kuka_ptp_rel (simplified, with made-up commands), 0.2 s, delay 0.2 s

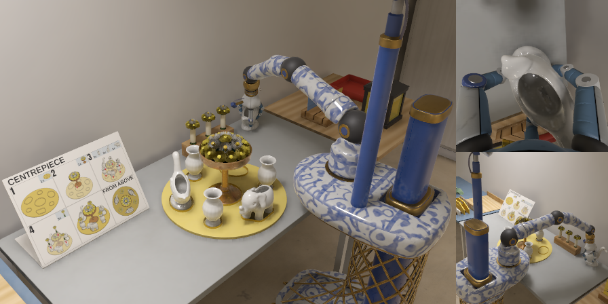R joints 15 69 -7 52 -3 49 38, 682 -249 50, 12 -21 -97, 58 -78 24, 59, tips 0 -41 146, 37 21 146, -25 13 146. Torso joints 580. Base. Camera -530 1361 1130, 54 -65 -53, -76 -65 1

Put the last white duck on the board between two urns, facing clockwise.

PTP_REL {A1 -0.02, A2 -1.20, A3 -0.02, A4 0.08, A5 0.03, A6 1.12, A7 -0.21}
GRIP(44.4)
SET_middle({middle_x -0.4, middle_y 1.3, middle_z 0.7})
